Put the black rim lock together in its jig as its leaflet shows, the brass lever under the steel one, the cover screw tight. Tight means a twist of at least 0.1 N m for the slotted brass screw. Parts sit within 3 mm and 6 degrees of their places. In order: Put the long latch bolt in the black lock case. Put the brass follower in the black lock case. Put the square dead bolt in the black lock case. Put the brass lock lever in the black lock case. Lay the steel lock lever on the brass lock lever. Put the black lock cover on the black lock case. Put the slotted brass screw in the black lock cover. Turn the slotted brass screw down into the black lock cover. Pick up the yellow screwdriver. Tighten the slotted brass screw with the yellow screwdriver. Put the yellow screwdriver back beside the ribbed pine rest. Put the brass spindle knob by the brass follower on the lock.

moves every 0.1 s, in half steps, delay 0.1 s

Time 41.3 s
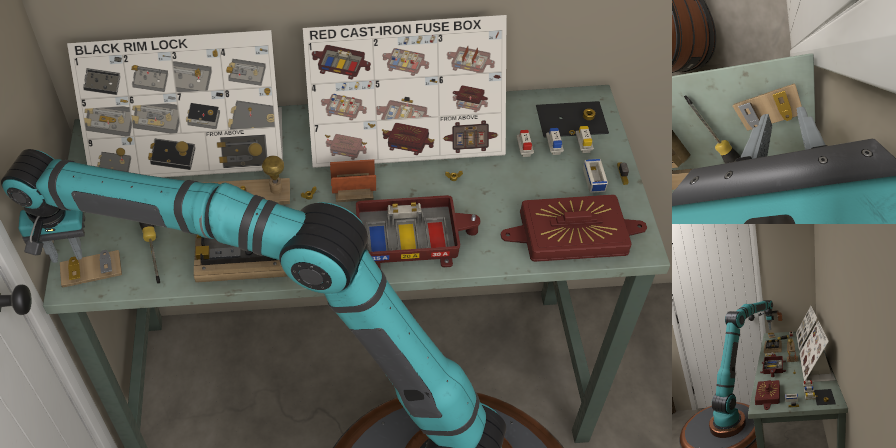C552 R354861519500600501401500487036

hold
R502504499
R502514499502500499500
R502532499500498497500
R502544499
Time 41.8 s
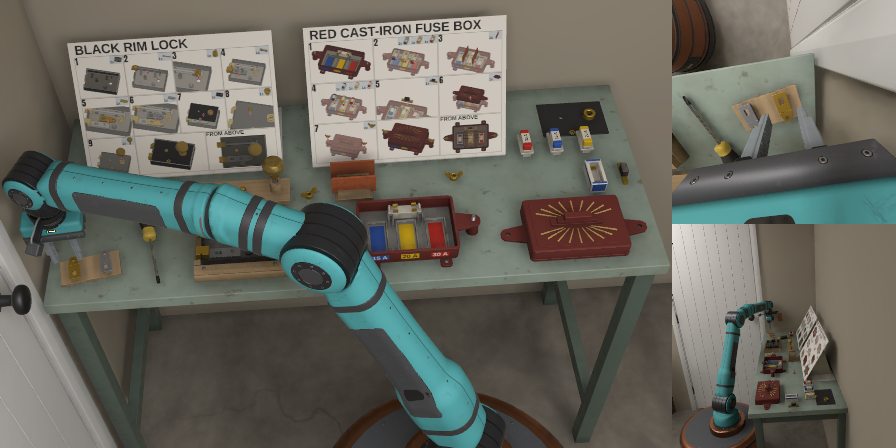C552 R354864519500600501401500487036

R503548500
R504544499
R503532498
R503522498
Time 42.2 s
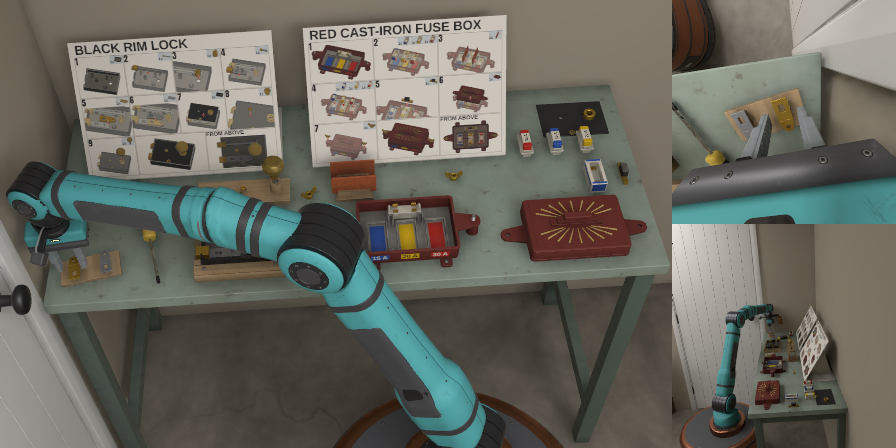C552 R354871519501600501401501486036

R500512497
hold
hold
hold
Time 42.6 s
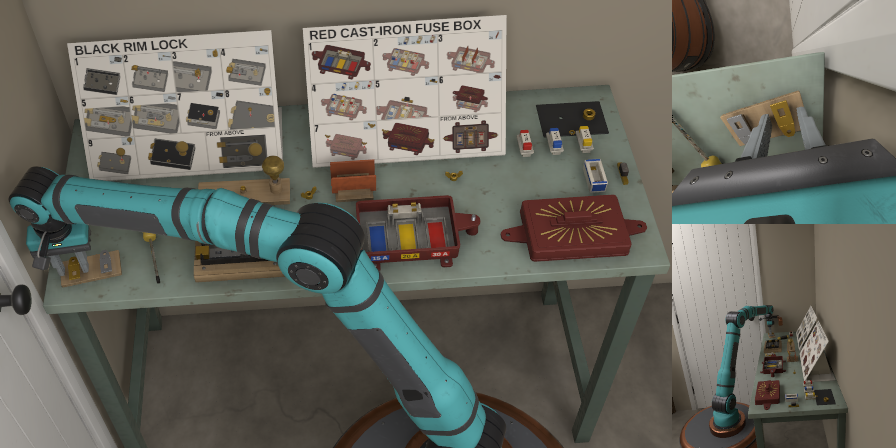C552 R354873519501600501401501486036

R502496499502500499464
hold
hold
R502498499500500500500
R500496497
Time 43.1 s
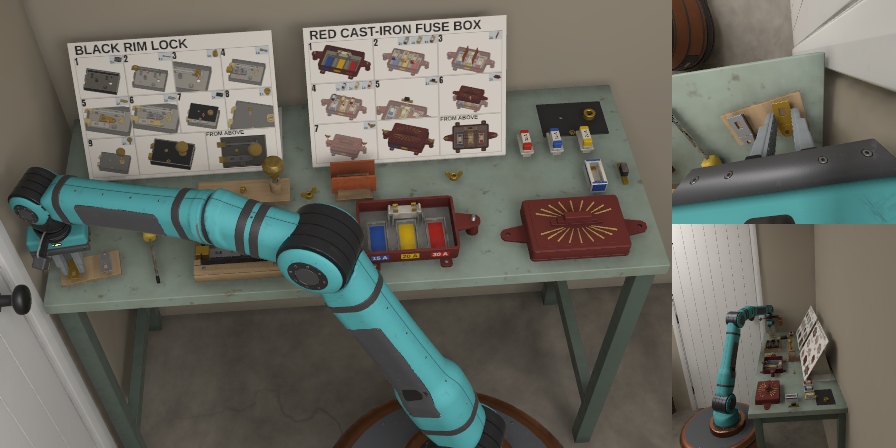C552 R354873519501600501401502486021

R500490497
R500480497
R503464498
R503452498
R502454499
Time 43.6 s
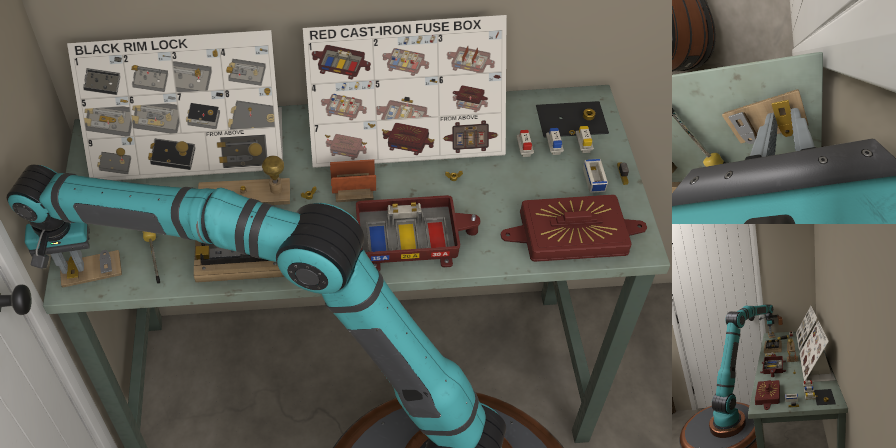C552 R354870519501600501401502486021

R500462497
R500476497
hold
hold
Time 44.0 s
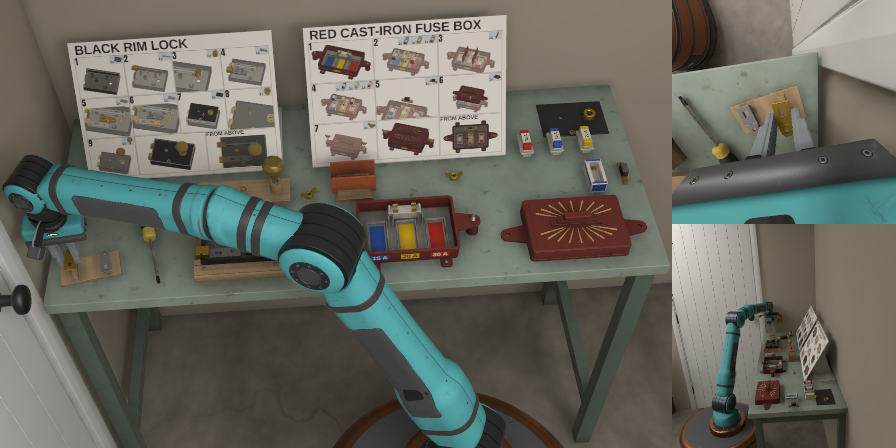C552 R354864519501600501401502486021

hold
hold
R502484499
R504472499500502500500
R517460500500510500500
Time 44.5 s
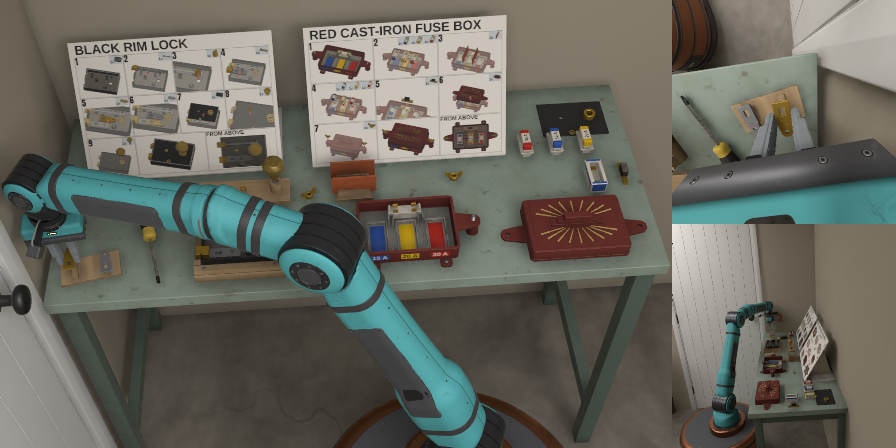C552 R354864519501600501401502486021

R536458501500520500500
R562466504500536500500
R586478506500548500500
R609488507501562502500
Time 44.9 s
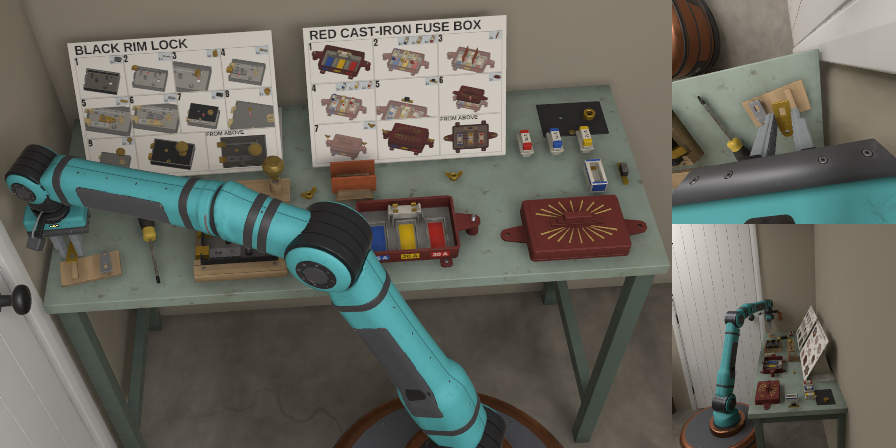C552 R359858520502600501400502495021

R623496509501570502500
R623498509500570500500
R618498508500566500500
R613498509502564499500
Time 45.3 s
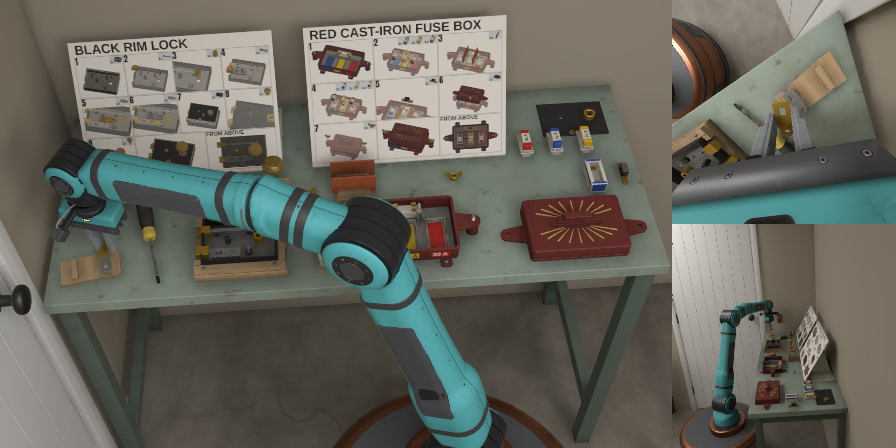C552 R379857521501600500406500535021

R613498509502564499500
R616496509502566499500
R616496509502566499500
R613496509502564499500
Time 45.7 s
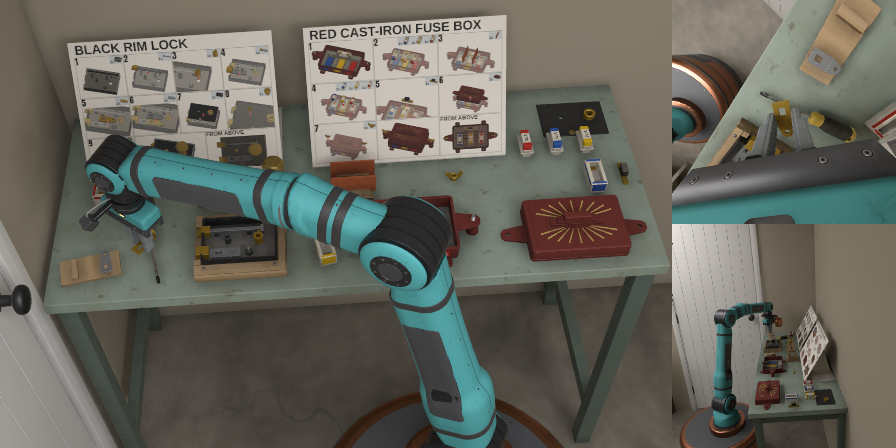C552 R394857523501600500421500562021

R612498507502564499500
R618498508500568500500
R626498509500572500500
R626496509502572499500
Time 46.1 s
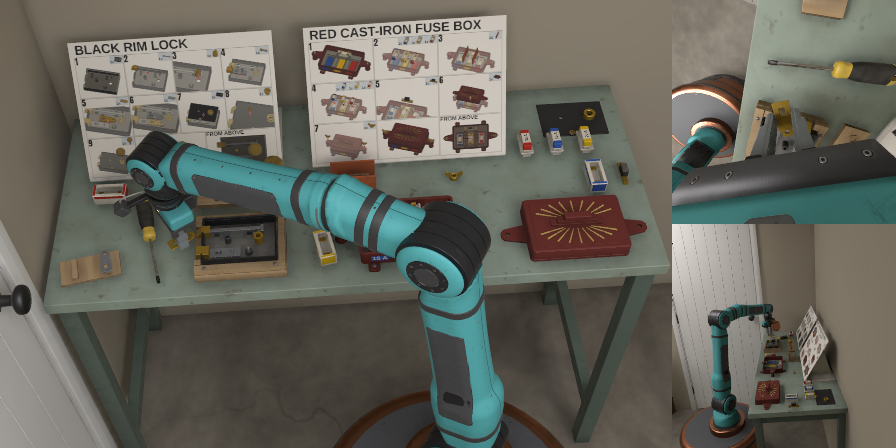C552 R412858524501600500448500586021

R618500508502566499500
R594514506502552499500
R570530503502538499500
R541540502500524497500
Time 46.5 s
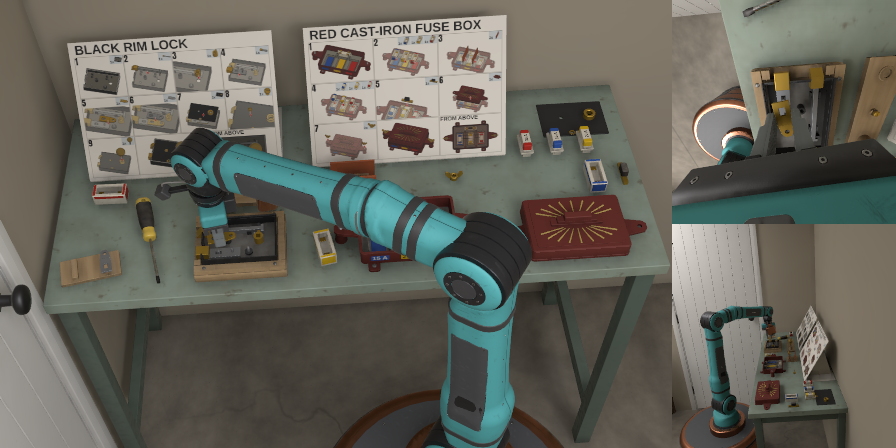C552 R432859526501600500486500599021

R522538499
R509526498
hold
hold
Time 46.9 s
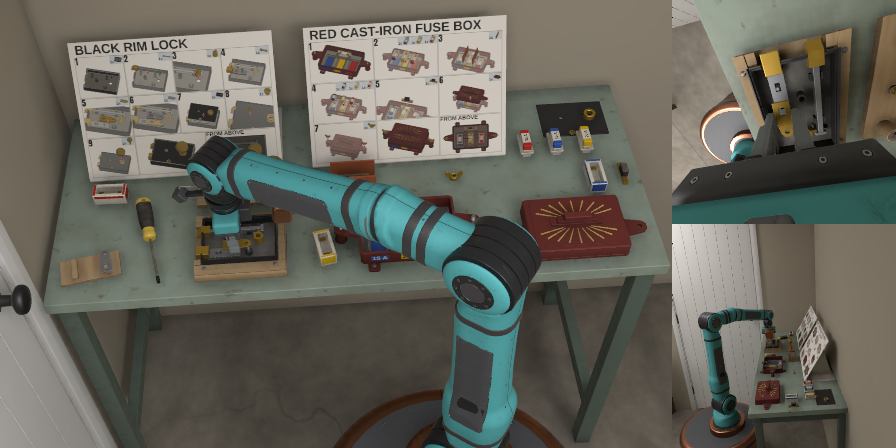C552 R436864526502600500494500600021

hold
R502498499
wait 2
R500500497
R502504496500500503500
R503508498
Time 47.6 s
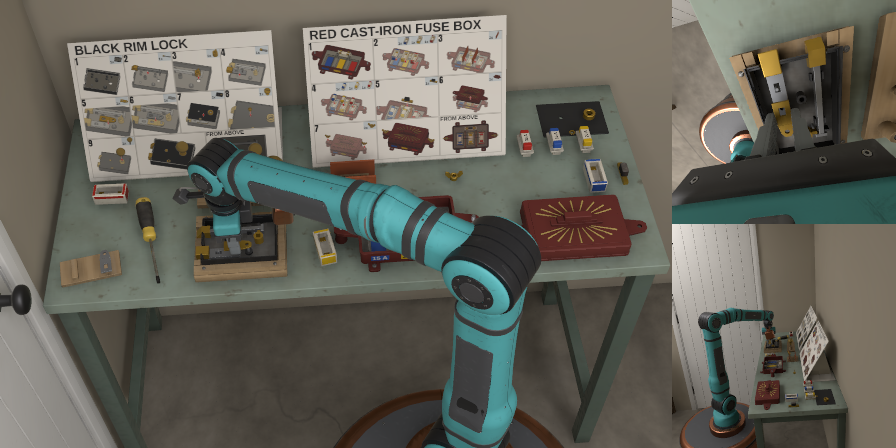C552 R436865526502600500494500600021

R503512498
R503514498
R500514497
R500494497
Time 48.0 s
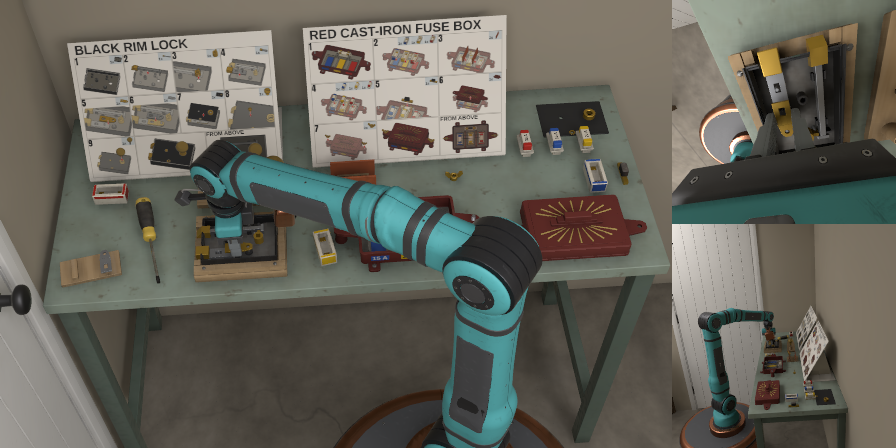C552 R436867526501600500494500600021

hold
hold
hold
hold
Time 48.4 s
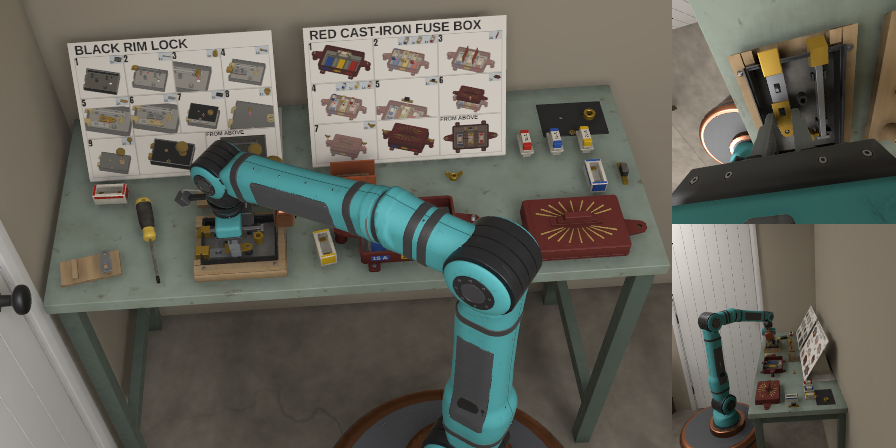C552 R436866526501600500494500600021

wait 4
R502498499
R502498499502498499500
R503500498
R503504498
R503508498
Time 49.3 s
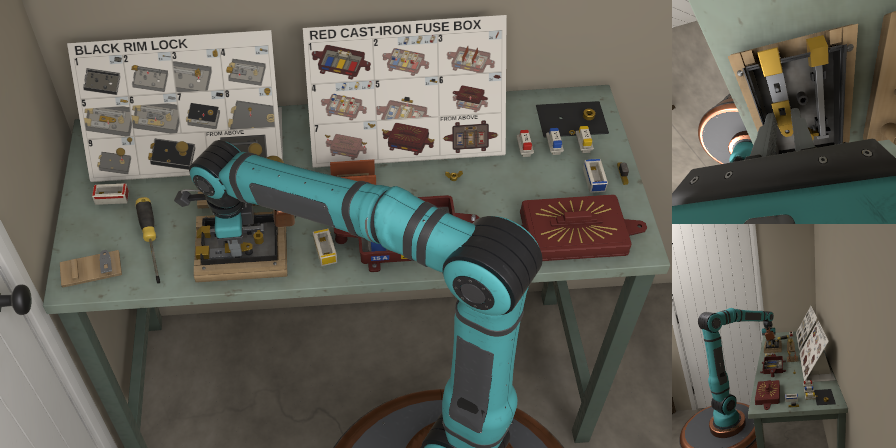C552 R436867526501600501493500600021

R502512499
R502512499
R502510499
R502506499
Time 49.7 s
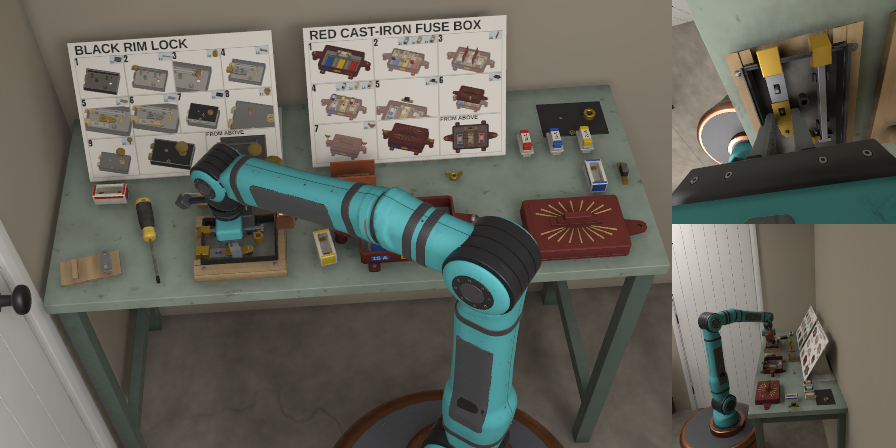C552 R436869526502600500493500600021

R502504499
R502498499
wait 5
R502498499501500502510
R502498499501500502504
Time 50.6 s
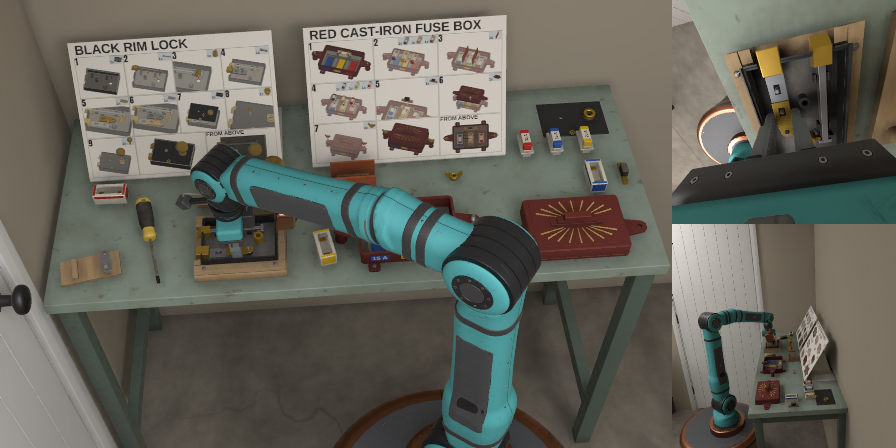C552 R437869526501600500493500600023

hold
hold
R500490497
R500478497
R500460497
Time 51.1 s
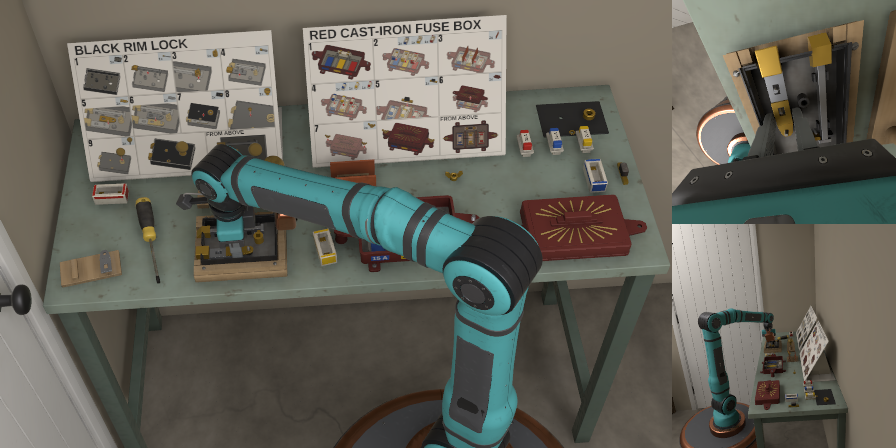C552 R437869526501600501493499600025

R498436497502498499500
R485432496502488499500
R462446496500470500500
R435468496500450500509
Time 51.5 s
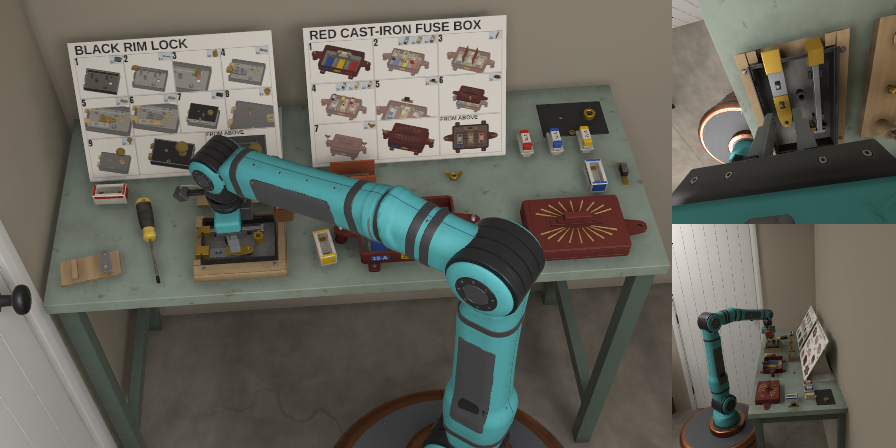C552 R435860526501600501490499599025

R411484494500434500500
R397490491500424500500
R396492490500422500500
R400492492500424500500
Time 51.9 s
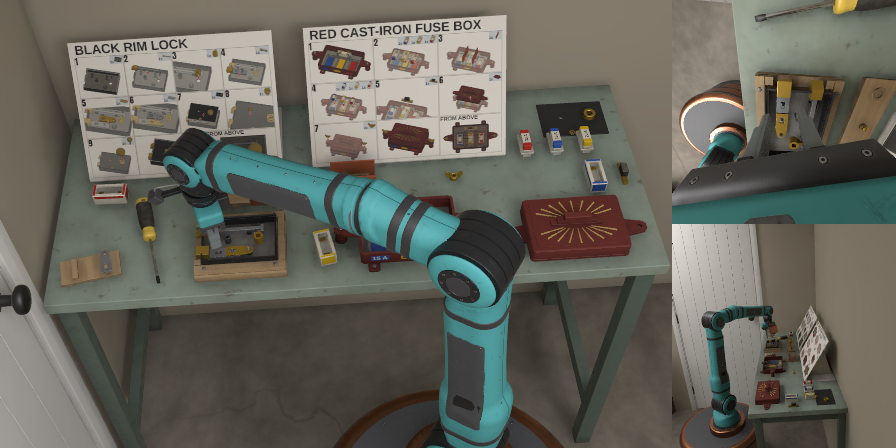C552 R424857525501600501461499592034

R405492493501426502500
R405492493501428502500
R404492491501426502500
R404492491500426500500
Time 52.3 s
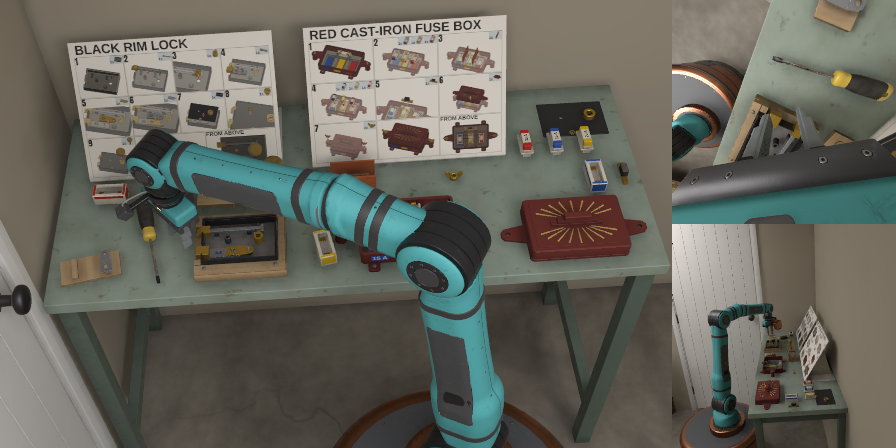C552 R406856525501600502424499565034

R406494490500428500500
R405492493500430500500
R400492492500426503500
R394492491500422503500
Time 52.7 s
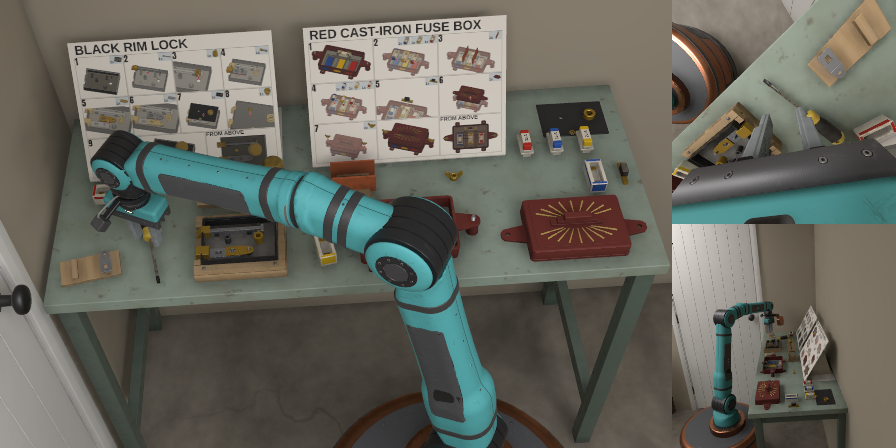C552 R393855524500600502406500534034

R397492491500422503500
R408500490500430500500
R427516492500444500500
R449530495500460500500
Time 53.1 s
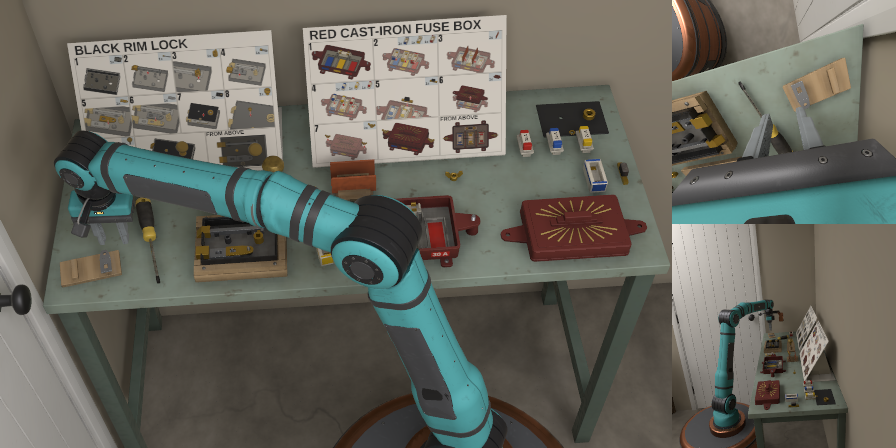C552 R375855523499600501401499489034

R470538497
R488534497
R498522497
hold
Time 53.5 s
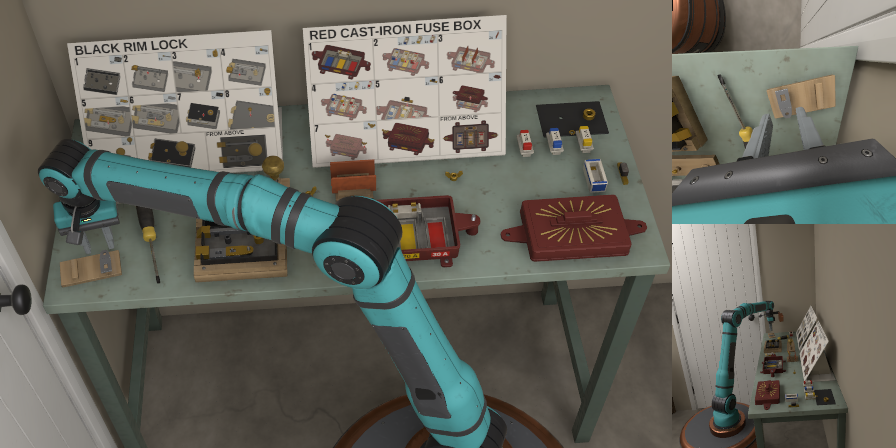C552 R370861523499600501403500476034

hold
hold
hold
R500506497
R500514497
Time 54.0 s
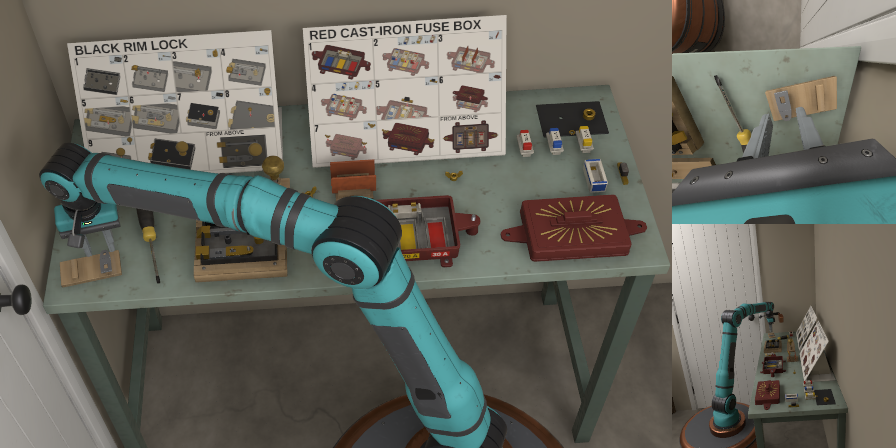C552 R370862523499600501403499476034

R502530499499502498500
R502542499
R502548499498502497500
R500544497
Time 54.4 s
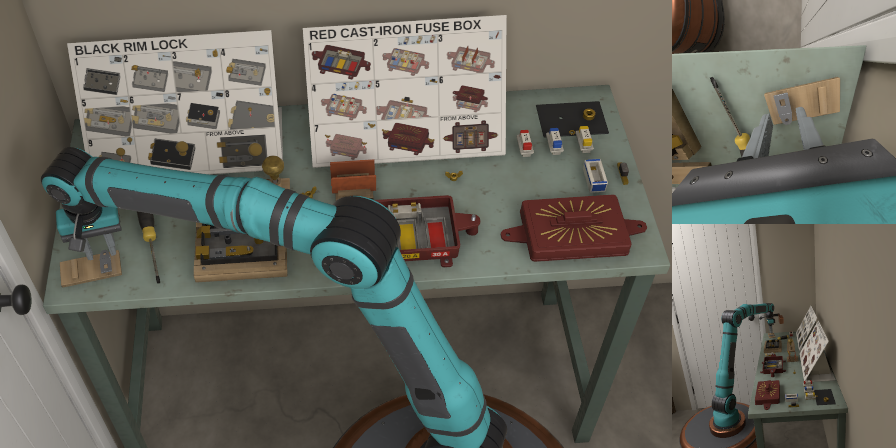C552 R370866523500600501403500476034

R500534497
R502522499
R502510499
hold
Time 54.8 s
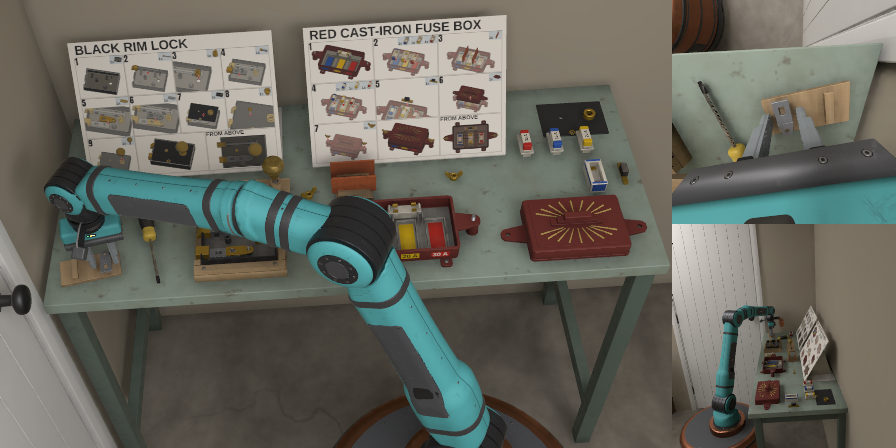C552 R370873523501600500403501477034

hold
hold
R500498497500500500466
hold
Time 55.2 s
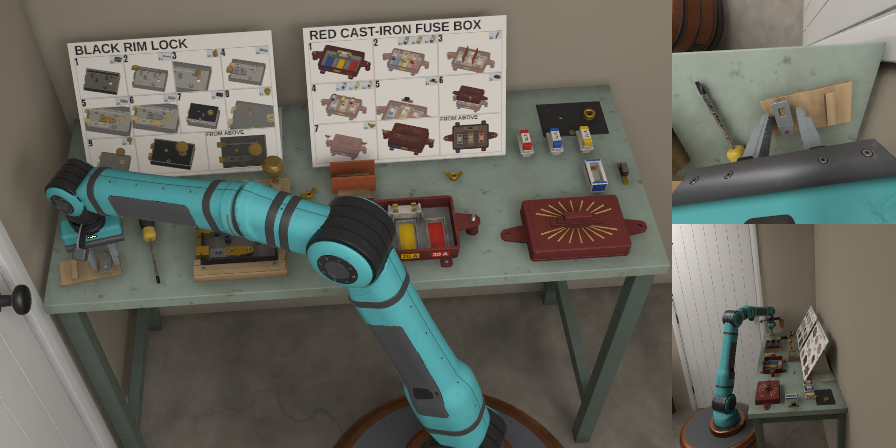C552 R370873523501600500403501477021

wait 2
R500496497
R500490497
R502480499
R503464498
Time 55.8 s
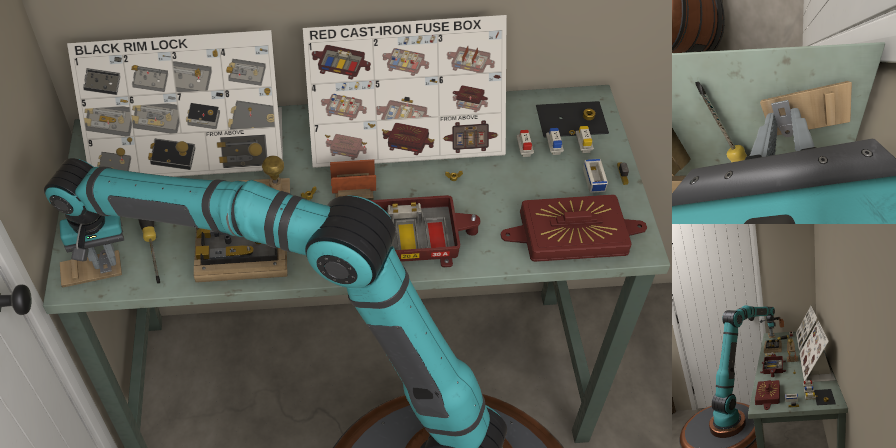C552 R369872523501600500403501477021

R503452498
R502452496
R500462497
R500474497
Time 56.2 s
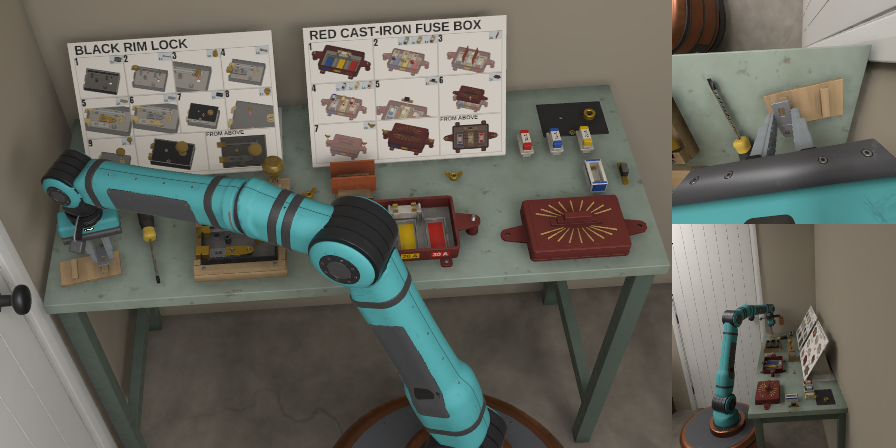C552 R370866523501600500403500477021

hold
hold
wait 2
R502486499
R503474498501502502500
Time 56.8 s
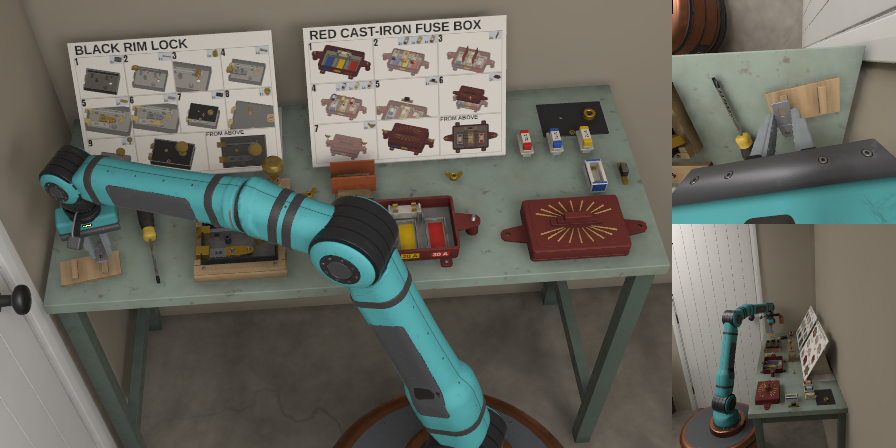C552 R370864523501600500403501477021

R514462499503510500500
R529458499503522500500
R550466500500538500500
R571478502500552500500
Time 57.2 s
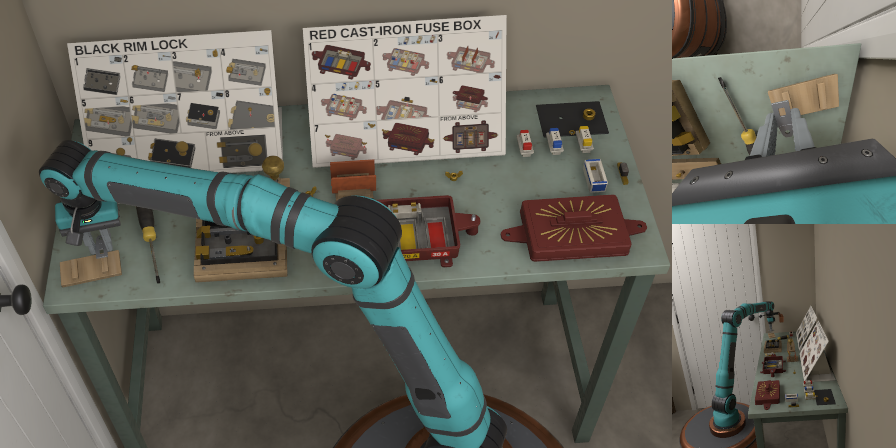C552 R372859523500600501401500483021

R590488504500566500500
R600494504502574499500
R601496503502574499500
R596498502502570499500
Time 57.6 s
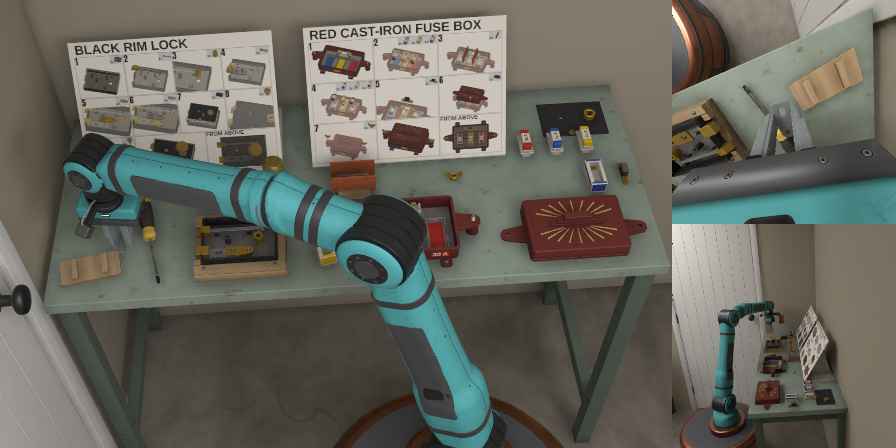C552 R383857524500600500401500513021

R594498503502568499500
R594498503502570499500
R594496503500570500500
R594496503500570500500
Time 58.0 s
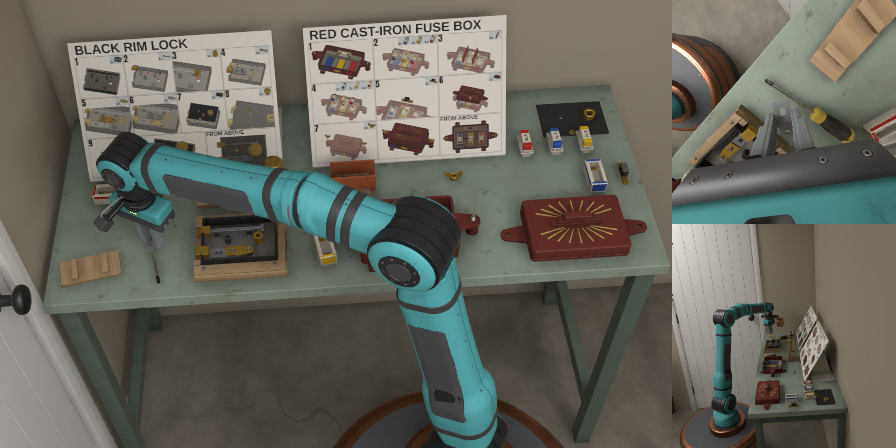C552 R398857524501600501414500550021

R592496504500568500500
R591496502502568499500
R597496503502572499500
R603496501502576499500
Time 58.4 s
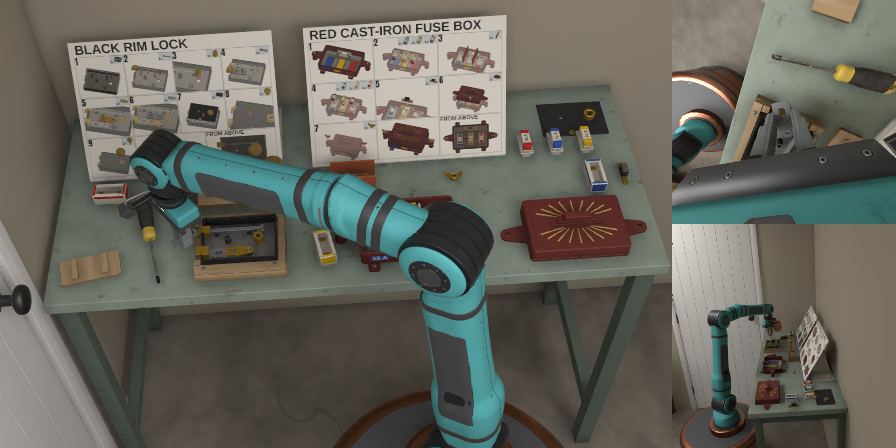C552 R415857525501600500443500582021

R603496501502576499500
R596500502502570499500
R576516502500556497500
R557530503499542498500
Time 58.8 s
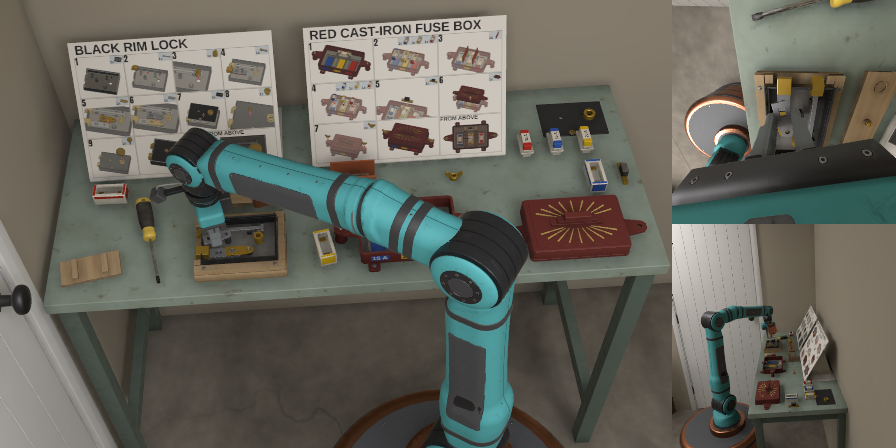C552 R429857525501600501475499597021

R534540500500526500500
R519538499
R509526498
hold
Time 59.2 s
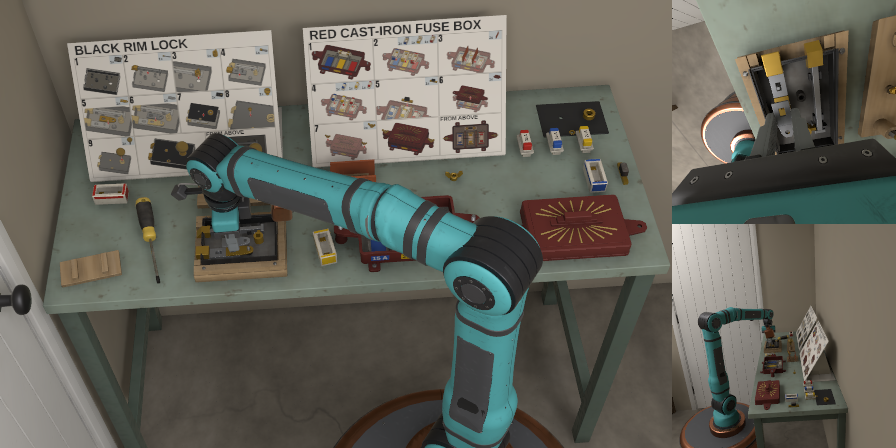C552 R436863526501600500494500600021

hold
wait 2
R500500497
R502504496
R503508498
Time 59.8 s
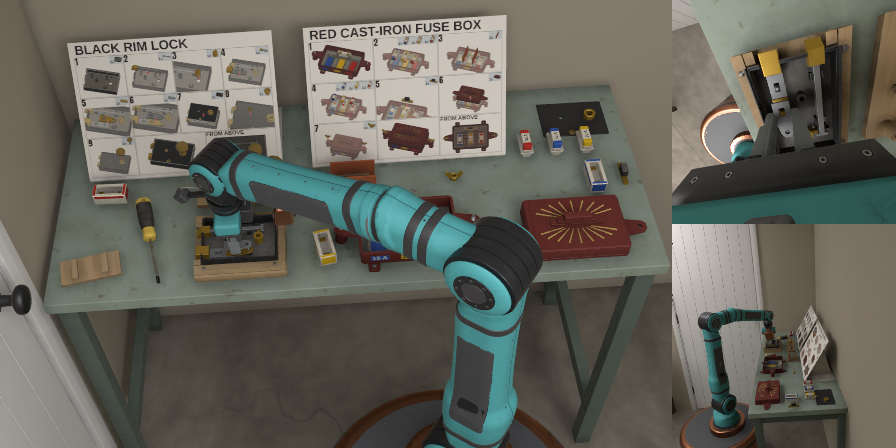C552 R436865526501600501495500600021

R503512498
R502512499
R500514497
R500512497
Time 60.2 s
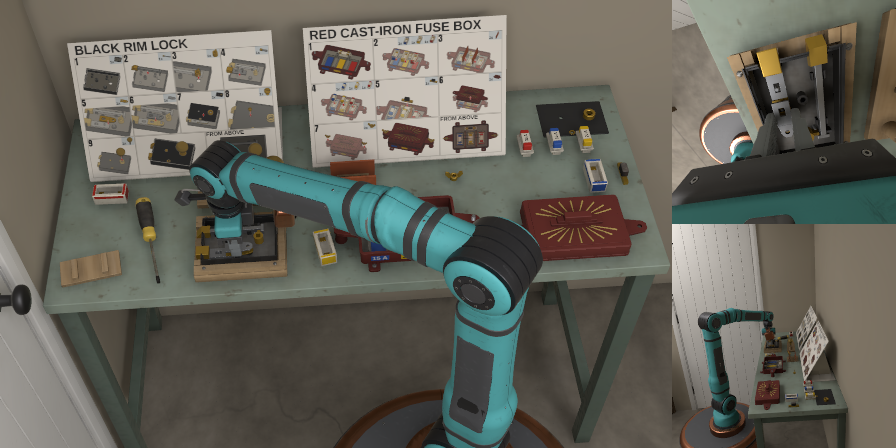C552 R436867526501600500495500600021

R502510499
hold
R502498499
hold
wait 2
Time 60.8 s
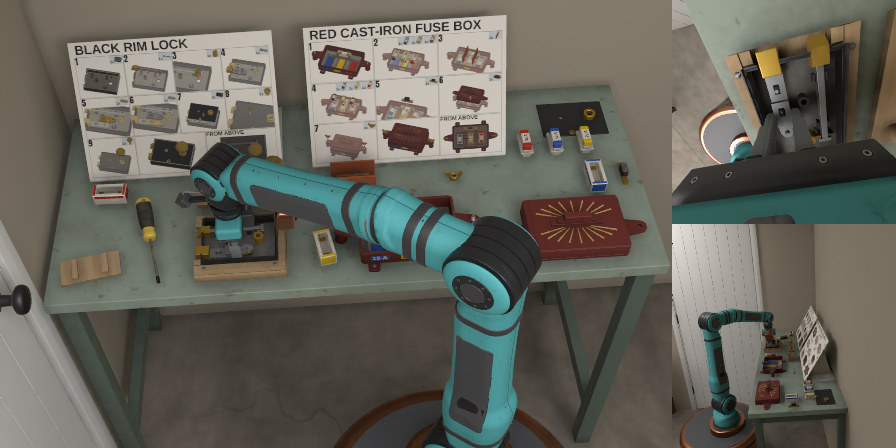C552 R436868526501600500495500600021

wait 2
R500498497500500500510
R500498497500500500504
R500492497
R500478497
R500458497
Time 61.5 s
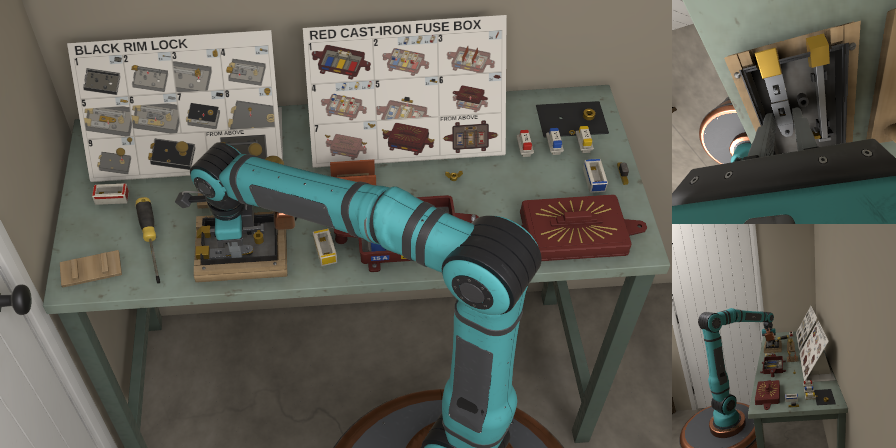C552 R436868526501600500495500600025

R502432499
R504408499500498500500
R510386503500494500500
R531390512500482500500
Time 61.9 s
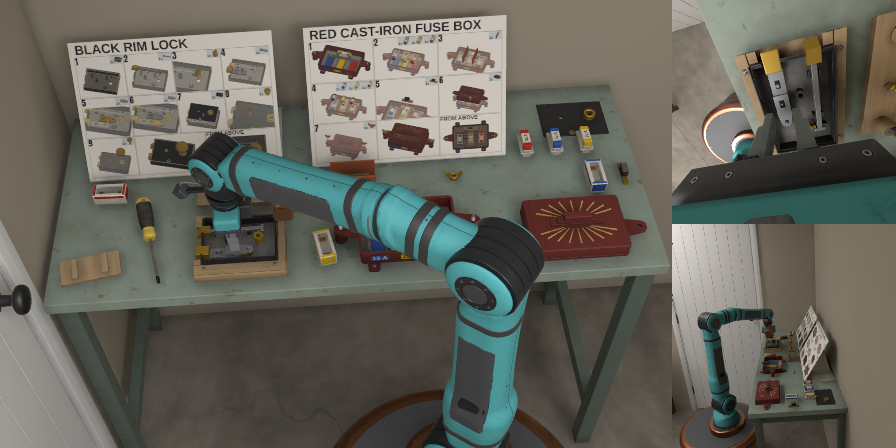C552 R436859526501600500495500600025

R564422530500462500500
R600458548500442500521
R628482562500426500500
R643492569500418500500
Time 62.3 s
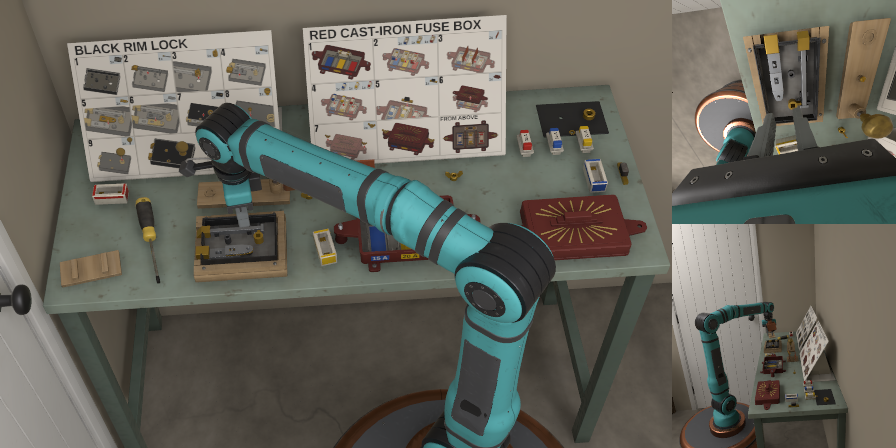C552 R447846531501600500473500596037

R650496573502412499500
R652498575502410499500
R653498576502410499500
R653498576502410499500
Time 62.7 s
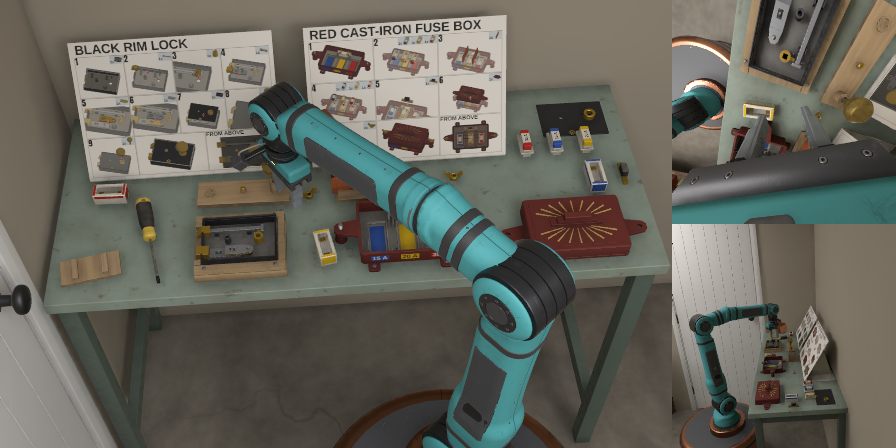C552 R467845541500600500437500577046

R654496575502410499500
R650498573502412499500
R643498569502416499500
R631498563502422499500
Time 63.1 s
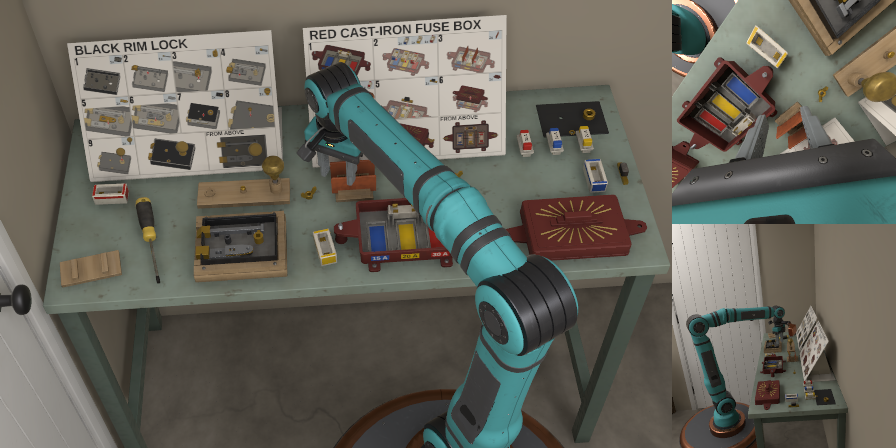C552 R493845554500600500406500533046

R619498557502430499500
R616498556502432499500
R622500562502428499500
R634498568502422499500
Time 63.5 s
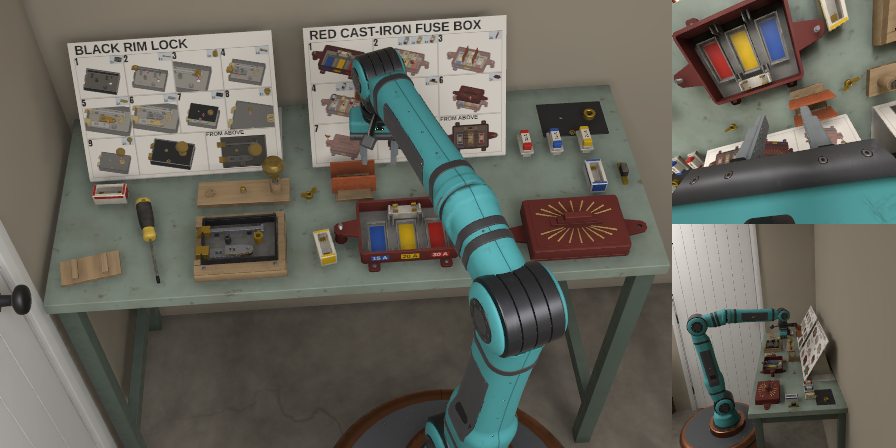C552 R513844564500600501400500494046

R643498573502416499500
R648496573500412497500
R648498573500412497500
R643498569500416497500
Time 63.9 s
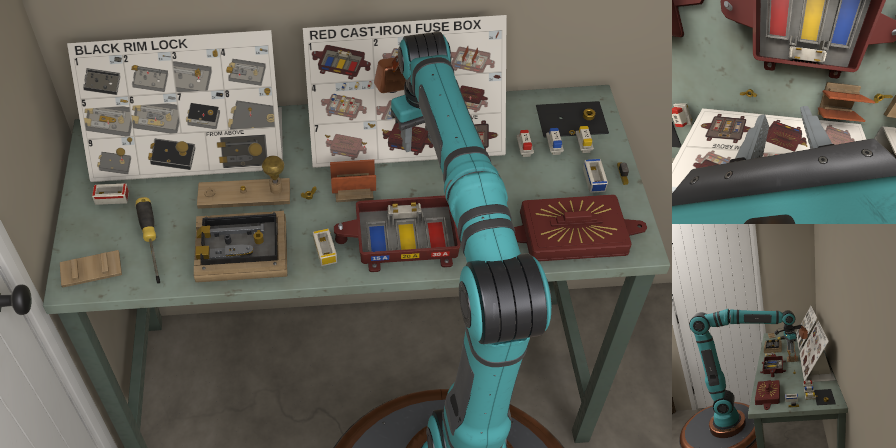C552 R535844575499600501413500450046

R631498563499424498500
R620498558499430498500
R617498558500432497500
R622498562502428499500
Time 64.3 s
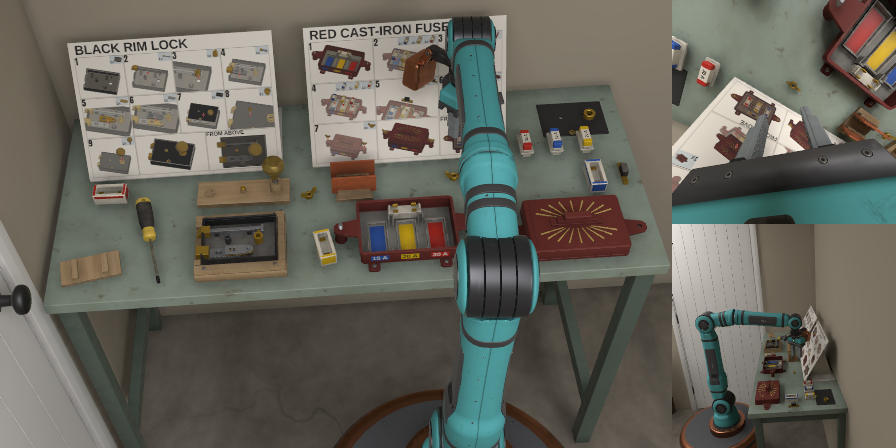C552 R555844585499600500441500419046

R633496566502422499500
R642496572500416500500
R649498574499412498500
R652498575500410497500
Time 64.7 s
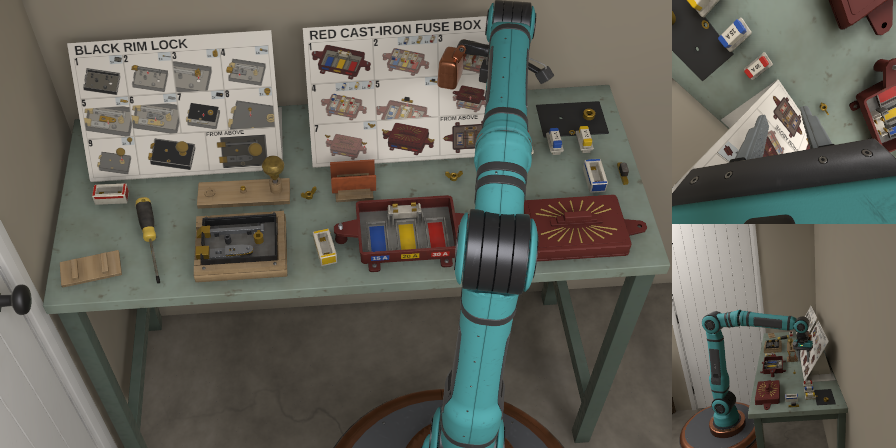C552 R573844594499600501474500403046

R652498575500410497500
R652496575500410497500
R652496575500410497500
R645498572500414497500
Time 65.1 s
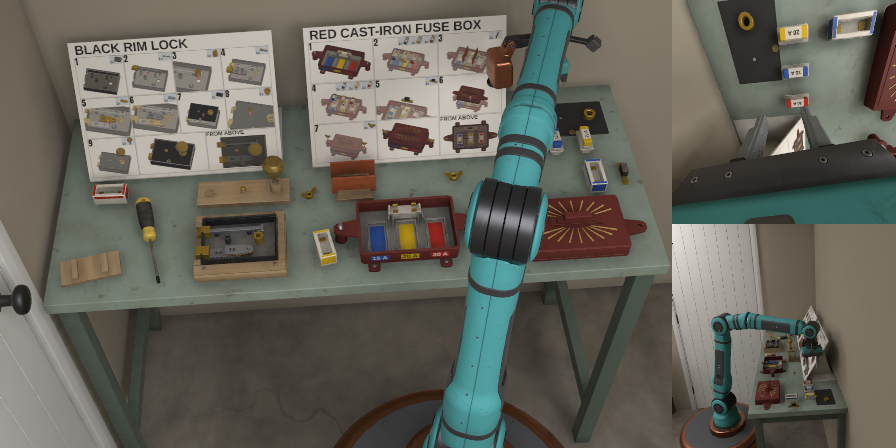C552 R597844606499600500523500403046

R634498568500420497500
R614510558502432499500
R586536543502448499500
R557566527499466498500
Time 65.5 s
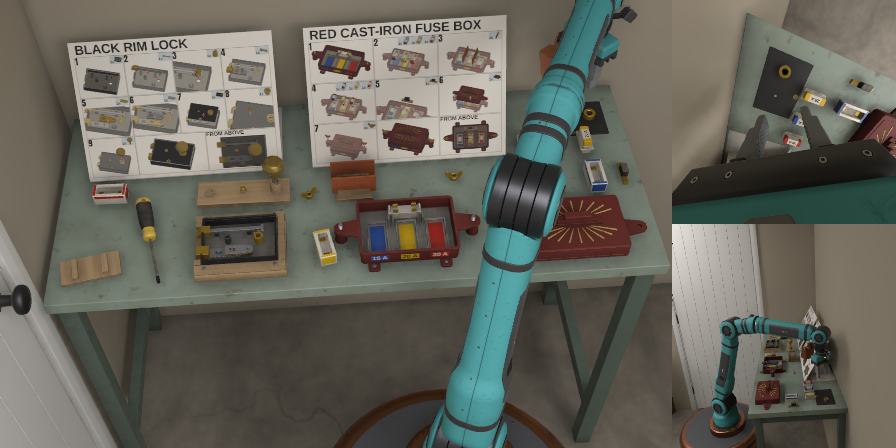C552 R621845618500600500566501425046

R528590514500480497500
R512594506
R503580500
R500556500500500500500
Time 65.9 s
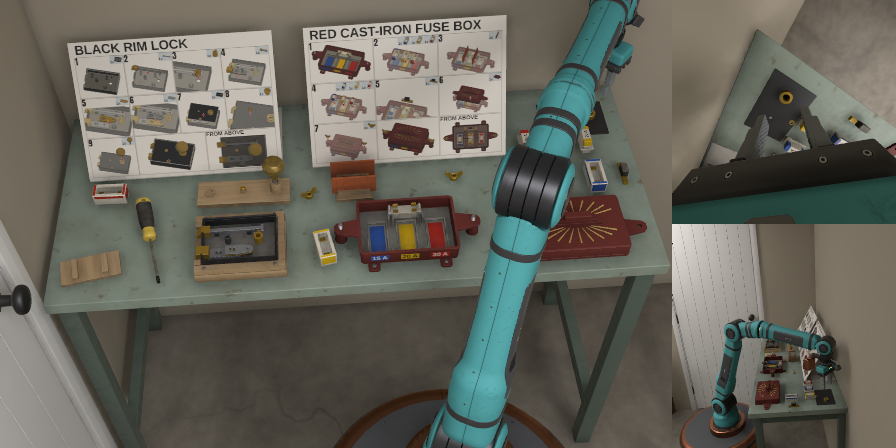C552 R627858620500600500575500433046

R499530498
hold
hold
hold
